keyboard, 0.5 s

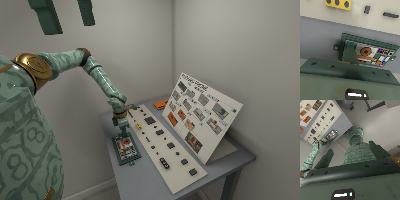R -122 5 276, 0 100 0, -5 0 -100, 110. L -187 570 643, 0 100 0, 39 0 -92, 0. Base. Camera 603, -4 50 87, 100 8 0

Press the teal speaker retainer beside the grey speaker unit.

L> d7 r25 w5 e1 z33
